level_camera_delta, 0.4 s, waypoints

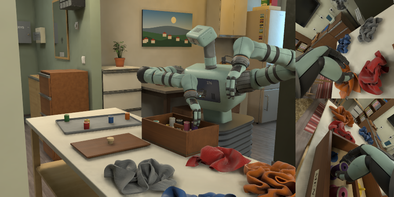R 218 344 1302, 0 100 0, 8 -1 -100, 21, tips 13 21 104, 18 54 105, 3 56 105. L 315 180 1097, 0 100 0, 49 0 87, 21, tips 12 -23 104, 18 -56 105, 3 -56 105. Base. Camera 442, 0 17 98, 100 0 0

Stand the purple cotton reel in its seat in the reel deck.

R500511500500500500485t501513497i499491497m500495498 L500500500500500500501t500500500 B500500500
